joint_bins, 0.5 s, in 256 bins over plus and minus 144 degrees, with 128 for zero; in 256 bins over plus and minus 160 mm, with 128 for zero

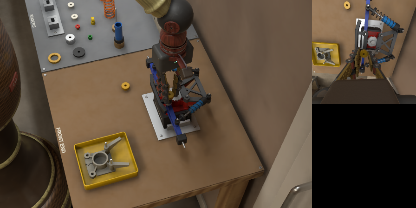R joints 4 28 29 77 -1 45 -127, 679 -44 153, 1 -1 -100, 83 56 0, 22. Torso joints 341. Camera 738 -822 1191, -7 57 -82, 99 15 2

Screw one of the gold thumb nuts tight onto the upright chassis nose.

128 128 128 128 128 128 181 24 128
